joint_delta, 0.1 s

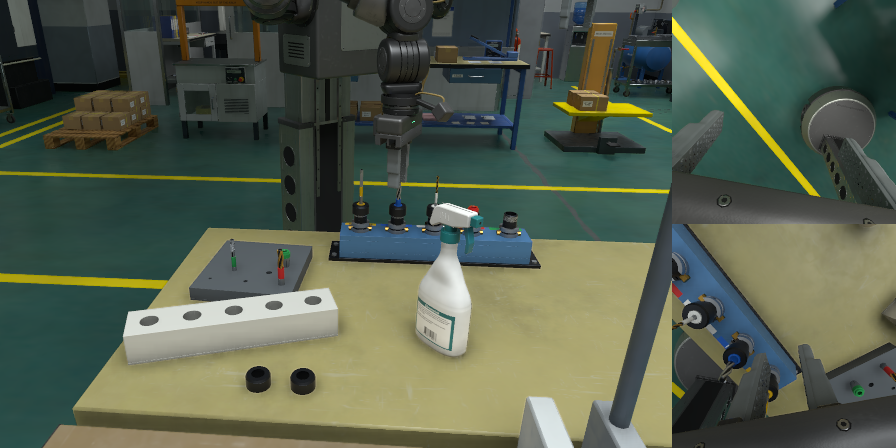R joints 105 35 -120 103 -66 7 -49, 523 -280 198, 0 0 -100, 43 -90 0, 28. L joints -6 132 7 113 -70 38 125, 375 510 441, 0 0 -100, 0 -100 0, 110. Torso joints 752. Base. Camera 1182 -933 503, -73 56 -39, 61 79 0

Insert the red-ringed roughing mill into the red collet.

R498573479515505480440500 L500500500500500500501500 B500500500
